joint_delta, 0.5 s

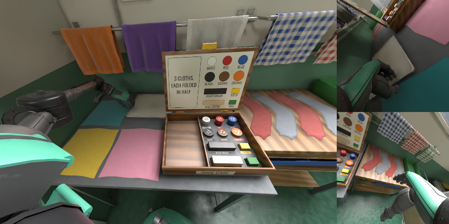R joints 50 113 -18 122 104 -69 24, 404 -377 339, 0 0 -100, 100 0 0, 96, tips 15 -12 123, 21 106 124, 4 106 125, -13 107 122, -28 104 102. L joints 79 62 -87 34 139 -74 -112, 530 552 27, 19 3 -98, -39 92 -5, 20, tips 15 -29 124, 21 -64 126, 4 -64 125, -13 -65 122, -27 -67 110. Torso joints 234. Base. Head 26 35. Camera 138 38 491, 65 36 -67, 43 -90 -6

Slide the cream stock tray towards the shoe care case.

L488505505508507511502501t500501500i500500500m500500500r500500500l500499500 B500500500
